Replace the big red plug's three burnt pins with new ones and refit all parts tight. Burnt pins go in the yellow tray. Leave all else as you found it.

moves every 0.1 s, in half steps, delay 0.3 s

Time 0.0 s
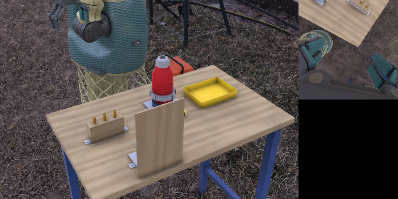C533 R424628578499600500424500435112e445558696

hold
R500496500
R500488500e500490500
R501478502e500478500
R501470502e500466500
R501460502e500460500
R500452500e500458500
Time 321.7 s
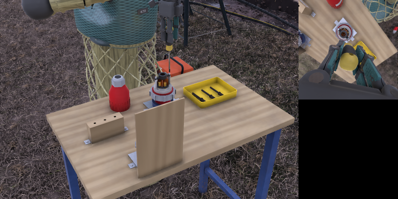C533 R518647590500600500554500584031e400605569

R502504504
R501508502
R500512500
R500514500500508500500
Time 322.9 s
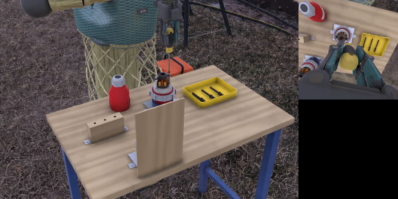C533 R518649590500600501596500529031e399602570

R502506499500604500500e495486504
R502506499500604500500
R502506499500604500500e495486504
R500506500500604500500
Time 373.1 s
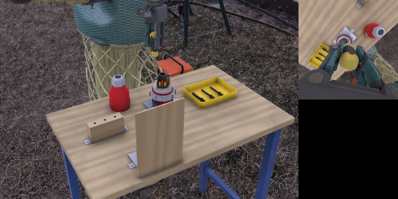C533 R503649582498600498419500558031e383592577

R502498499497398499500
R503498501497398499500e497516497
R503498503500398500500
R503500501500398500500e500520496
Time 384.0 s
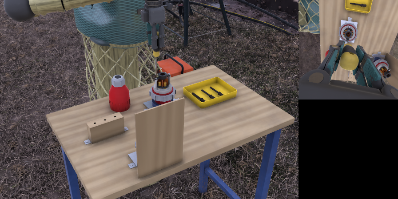C533 R504650582503600501524500403031e382607574

R499506498501552502500
R500506500501550502500e500496500
R500506500500550500500
R498506501500550500500
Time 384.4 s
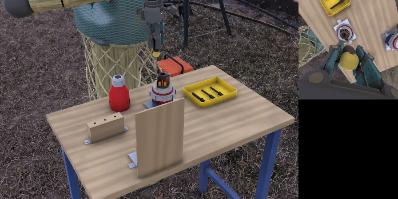C533 R504650582503600498462500408031e382603575

R500506500500550500500e500498500
R500506500501550502500
R500506500503550501500
R498506501502550499500e501496502
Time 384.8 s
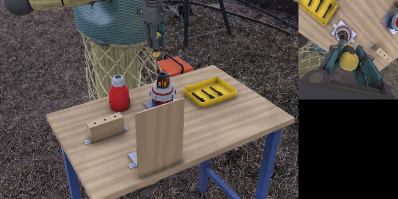C533 R503650582503600497431500428031e382602575

R498506501500550500500
R500506500503550501500
R500506500503550501500e502500499
R501506502503550501500
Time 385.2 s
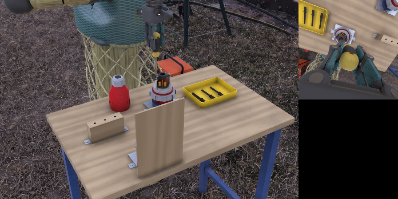C533 R503650582502600496411500454031e382601575

R499506503502550499500
R499506503502552499500
R501506502502552499500e504498500
R501506502503548501500
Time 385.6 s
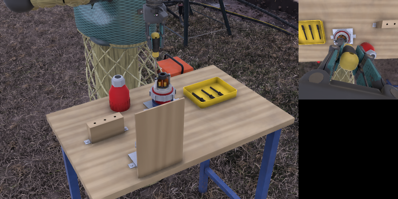C533 R503650582500600496400500493031e383599576

R500506500503536501500
R501506502502524499500
R501506502500520500500
R501506502500520500500
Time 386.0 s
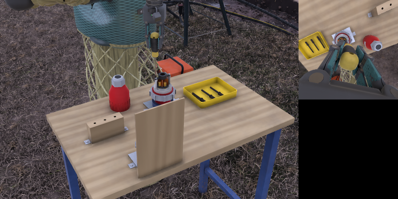C533 R503650582499600496404500527031e383597576

R500506500502520499500e500504500
R500506500502520499500
R500506500502520499500
R501506502500520500500
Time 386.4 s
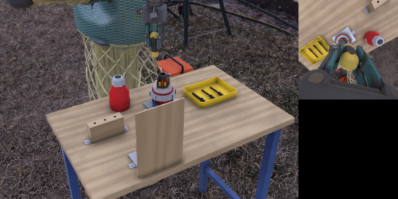C533 R503650582499600496407500537031e383596576

R501506502500520500500
R500506500502520499500e502506499
R500506500502520499500
R500506500502520499500
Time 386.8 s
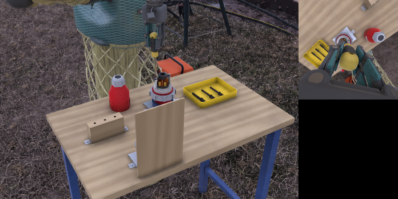C533 R502650582498600496413500550031e383596576

R502500499500494500500
hold
hold
hold
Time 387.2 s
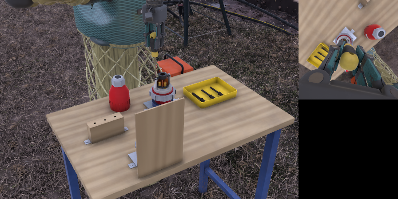C533 R502650582498600497419500558031e383596576

hold
R501492502
R501482502
R500472500
R498468496498502501500e501492502
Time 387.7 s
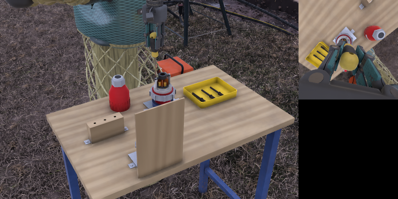C533 R502649582498600497416500554031e383596576

R495472474496508502500e501496502
R490484450495514504500
R488508426492520506500
R491534416487526510500
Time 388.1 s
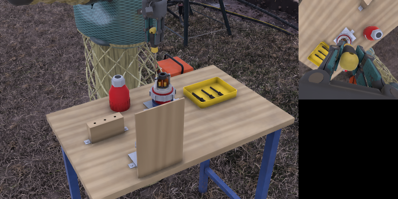C533 R502644581498600496416500555031e383594577

R498566424481526517500e535510484
R509590439477522521500e555516477
R518608448476518524500e572516474
R521612453478518523500e582520474
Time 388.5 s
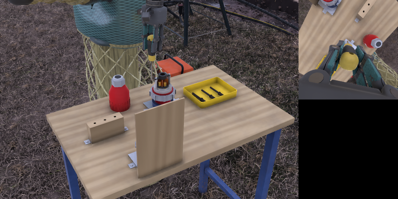C533 R500650563488599489428499570031e386594575

R519610459479516522500e583524475
R516602462482514519500e574526480
R513580475486508513500e557526485
R508558488493504508500e533524490
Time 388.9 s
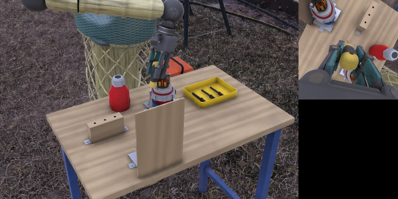C533 R504674552469592477439499579031e403599570

R503542497
R503536503
R513528509502500495500
R523522518507500490500
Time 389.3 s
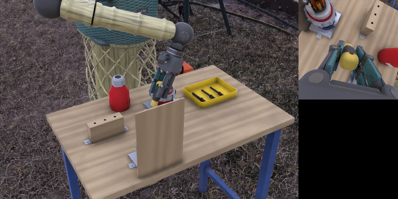C533 R505688548461588473442500582031e411604567

R533524525509500487500
R537532527510500484500e502528495
R537540527514500483500e499538494
R536548526515500480500e498540495
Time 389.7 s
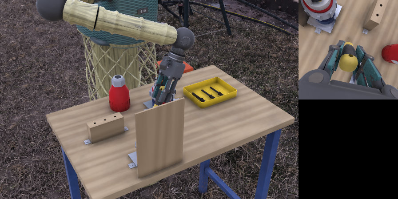C533 R509693550465590474442501582031e413605567

R533556525515500480500e491540495
R530558524514500478500e489544496
R527560521514500478500e483548497
R523562516515500480500
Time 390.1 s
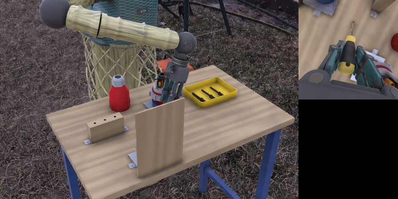C533 R518703557477596484442500582031e415614565

R517560512515500480500
R511556510513500481500
R508550507510500484500e474544501
R504542505510500484500e474540501
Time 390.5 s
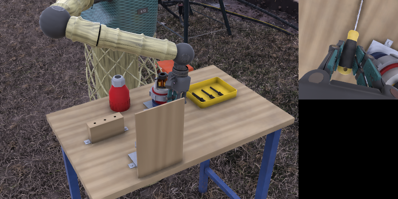C533 R522714560489599492442500582031e413621565

R501526502
R500512500
hold
hold
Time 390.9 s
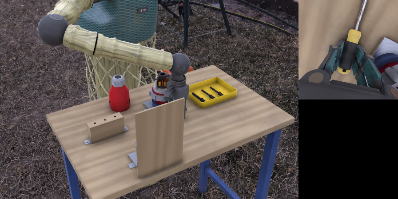C533 R524724561498600498442500582031e410628565

R500500500500500500500
hold
hold
hold
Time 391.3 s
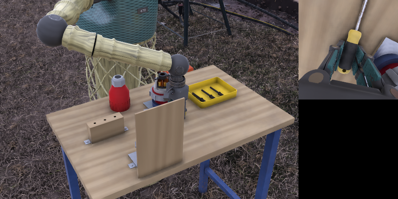C533 R524724561499600498442501582030e409629565

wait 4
R501500502500500500511
hold
hold
hold
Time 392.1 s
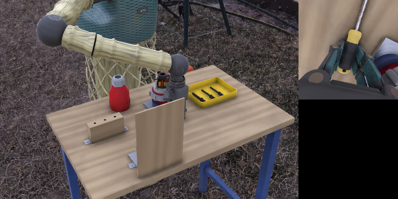C533 R524724561499600499442501582030e409629565

R500494500
R500480500502500499500
R501460502
R501422502e484466503
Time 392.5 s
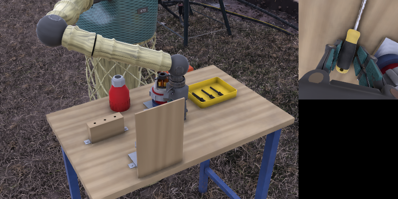C533 R524724561499600499442501582042e409629565

R501392502e480456505
R501384502e483450506
R501392502500498500500e487454506
R495412502500488500500e485460507
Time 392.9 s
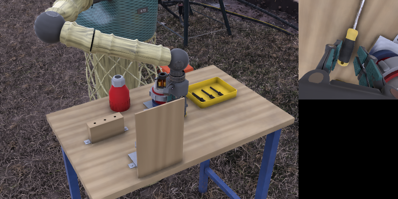C533 R524711561500600499442501582042e406622566

R484430507501472502530e481474506
R469440514501446502500e465480509
R455448518500426500500e453484513
R449464523500416500500e445492514
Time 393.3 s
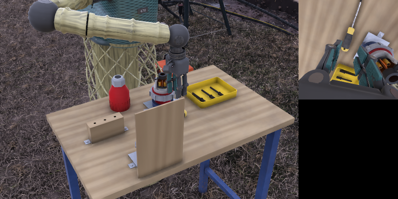C533 R523691561500600499439501579042e404614567

R449480523500412500500e445502514
R451494522500412500500e449508514
R450498520501412502500e449510514
R449500523501410502500e452508515
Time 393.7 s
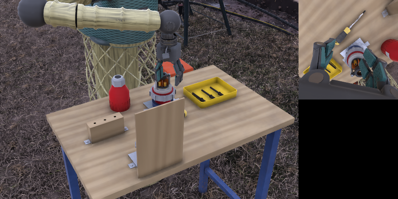C533 R514680565501600499408501540072e394611569

R450500525500410500500e447510518
R450500525500412500500e449512519
R450500525500412500500e450510520
R450500525500412500500e453510521
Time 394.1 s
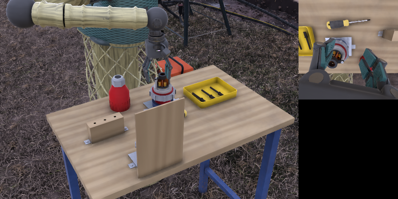C533 R503679570501600500404500473072e382613573

R450502525498412501500e451510522
R450502525498412501500e452508524
R448504526500412500500e449508528
R447504524501412502500e449512528
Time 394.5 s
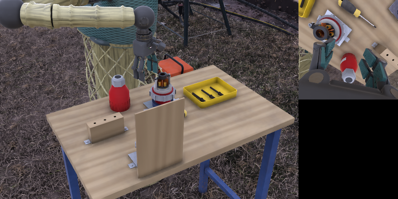C533 R492679575501600500441501419072e370615577

R447502524500410500500e454514530
R450504525500410500500e452516530
R450504525500412500500
R450504525500416500500
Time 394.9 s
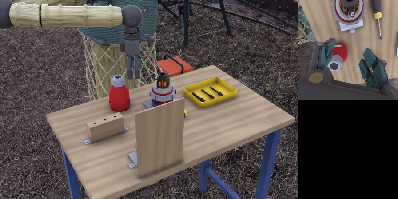C533 R480680580501600500504500400072e359617583

R453502523498422501500
R465502516498442501500
R481500511501464502500
R494500505501484502500
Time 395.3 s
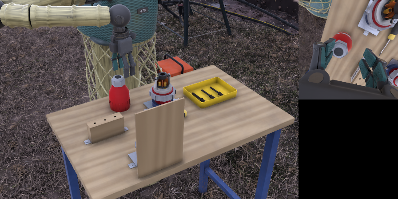C533 R467681586501600500571500429072e345621593

hold
hold
hold
hold
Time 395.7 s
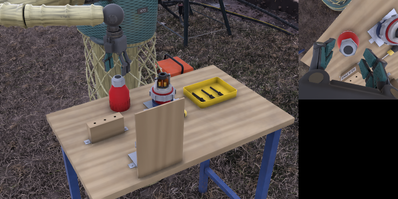C533 R463682588500600500585500448072e343621595

R500518500
R499536498
R499552498500498500500
R502556499e503520497
R500546500
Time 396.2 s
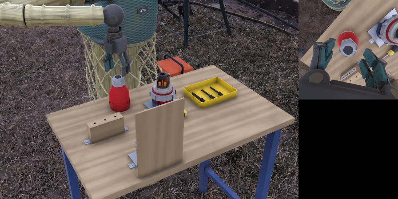C533 R463683588500600500585500448072e343621594

R501528502
R501512502
hold
hold
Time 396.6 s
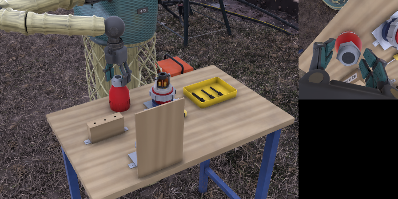C533 R463695587500600501586501448072e343625594

R500498500500500500468
hold
hold
hold
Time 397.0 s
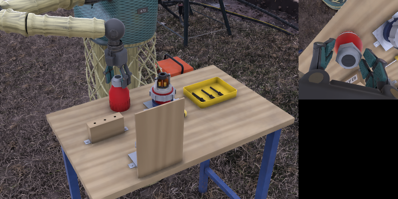C533 R463696587500600500586500448072e343625594

hold
hold
R503488501
R503470501
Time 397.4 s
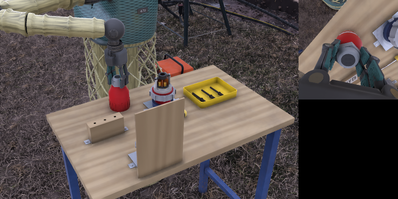C533 R463696587500600501586500448050e343625594

R501438502
R501408502
R501392502
R503388501e500476500
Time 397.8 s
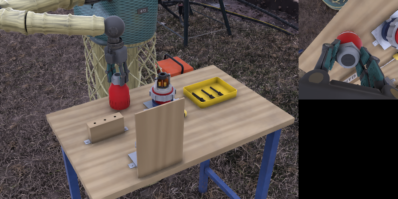C533 R463689587500600500586500448050e343623594

R511390500500494500500e512474492
R520398500500488500500e526468484
R537422499500476500500
R555450499500462500500
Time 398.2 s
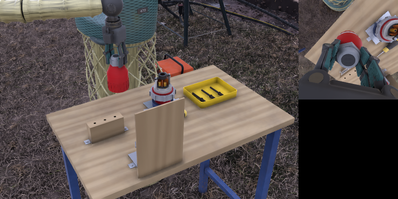C533 R463668588500600500586500449050e343619595

R582466498500444500500
R607472498500428500500e606466439
R622484497498422501500e622474436
R625496500499424498500e624482444
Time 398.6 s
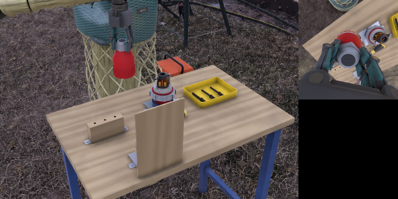C533 R472654587500600501595500470050e351612590

R612502500499432498500e609490455
R592506500499444498500
R561514499499464498500
R534522498499480498500
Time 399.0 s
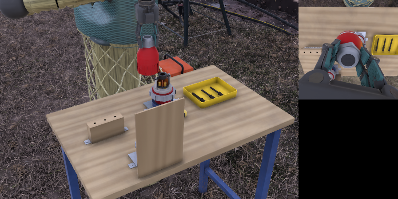C533 R501651587499600501595501532050e382605574

R513528501
R503534501
R498542501
R498548501e497524497
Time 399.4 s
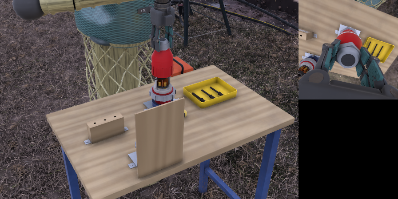C533 R511655586499600501587501550050e391605571

R500546500e500530496
R500536500
R501526502
R501516502
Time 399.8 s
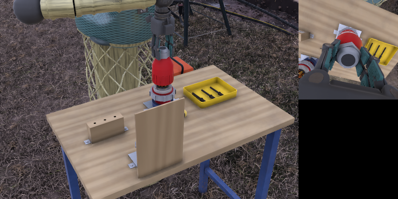C533 R510665586499600500587500550050e391609570

R501512502
R500510500
R500512500
hold
